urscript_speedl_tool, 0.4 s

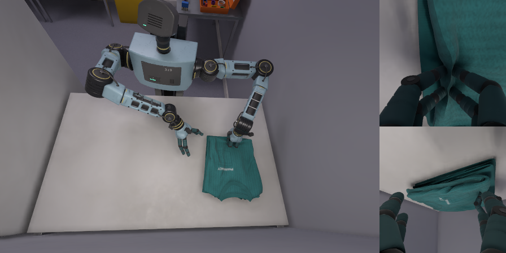R 94 890 333, 54 77 -34, 53 0 85, 112, tips 19 -66 131, 19 66 131, -19 66 131, -19 -66 131. L 336 999 393, 0 100 0, -3 0 -100, 2, tips 18 19 129, 19 0 130, -19 0 130, -19 16 130. Base. Camera 1056, 8 90 43, 100 -9 0

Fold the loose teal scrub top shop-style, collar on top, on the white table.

speedl(in_tool([0.000, 0.000, 0.000, 0.00, 0.00, 0.00]), a=5) # right
rq_move(0) # right
set_thumb([0.000, 0.000, 0.000]) # right
set_index([0.000, 0.000, 0.000]) # right
set_middle([0.000, 0.000, 0.000]) # right
set_ring([0.000, 0.000, 0.000]) # right
speedl(in_tool([0.000, 0.003, -0.032, 0.00, 0.00, 0.00]), a=5) # left
rq_move(255) # left
set_thumb([0.000, 0.000, 0.000]) # left
set_index([0.000, 0.000, 0.000]) # left
set_middle([0.000, 0.000, 0.000]) # left
set_ring([0.000, 0.000, 0.000]) # left
set_base([0.000, 0.000, 0.000])
